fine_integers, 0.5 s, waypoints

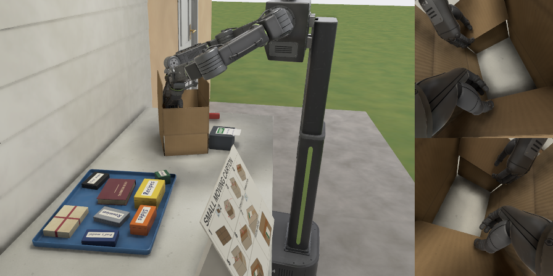R 561 27 172, 4 -40 -92, -8 91 -40, 22, tips 13 23 104, 17 57 105, 3 58 105, -10 58 102, -23 60 92. L 473 196 172, -29 26 -92, -68 62 39, 22, tips 13 -23 104, 18 -57 106, 3 -57 106, -10 -58 102, -23 -60 92. Base. Camera -70 1667 746, 25 -88 -40, -96 -27 1
56066,2694,17152,-1403,30495,-6405,2237,1323,2265,10416,1727,5722,10523,348,5801,10485,-1017,5801,10192,-2327,6019,9162,47280,19611,17238,11820,-26809,-5449,2160,1322,-2299,10419,1816,-5701,10566,325,-5737,10555,-1032,-5839,10170,-2289,-5995,9207,0,0,0

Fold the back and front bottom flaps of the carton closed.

55712,3475,17069,-1407,30504,-6389,2609,1194,1946,10428,1726,5737,10526,350,5804,10482,-1068,5849,10190,-2327,6004,9161,47442,19368,17249,11809,-26765,-5570,2607,1206,-1784,10449,1814,-5706,10568,330,-5803,10506,-1031,-5891,10170,-2277,-6051,9206,-4,9,-2
